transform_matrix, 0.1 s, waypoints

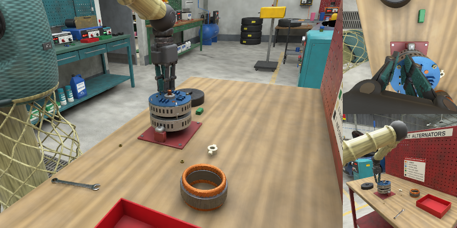R 698 -134 150, 0 -1 -100, 79 -62 1, 17. Camera 802 -954 424, -10 90 -42, 100 9 -4
matrix: 0.617 0.787 0.003 0.698 0.787 -0.617 -0.006 -0.134 -0.002 0.006 -1.000 0.150; gripper: 0.017

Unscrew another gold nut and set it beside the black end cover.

matrix: 0.504 0.864 0.004 0.697 0.864 -0.504 -0.005 -0.134 -0.002 0.005 -1.000 0.149; gripper: 0.006
